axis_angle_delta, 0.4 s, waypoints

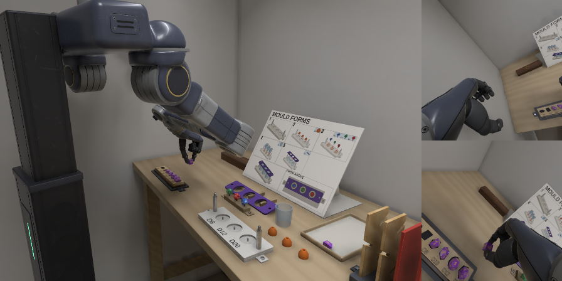R 405 100 102, 0 -1 -100, 100 -5 0, 5, tips 16 33 125, 16 61 126, 7 45 62, -10 43 56, -22 42 51. L 383 380 452, 0 -2 -100, -100 3 0, 54, tips 15 -12 124, 21 -81 126, 4 -82 125, -13 -82 122, -28 -84 109. Base. Camera -291 -759 469, 66 70 -26, 73 -69 -1

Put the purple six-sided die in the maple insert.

right position: -1.5 11.6 -1.6; rotation: 0.06 -0.02 -1.00 9.7; gripper: 0.0; thumb: 0.1 1.0 -0.3; index: 0.2 -1.0 -0.3; middle: 0.0 0.0 0.0; ring: 0.0 0.0 0.0; little: 0.1 0.0 0.0
left position: 0.0 0.0 0.0; gripper: 5.5; thumb: 0.0 0.0 0.0; index: 0.0 0.0 0.0; middle: 0.0 -0.1 0.0; ring: 0.0 0.0 0.0
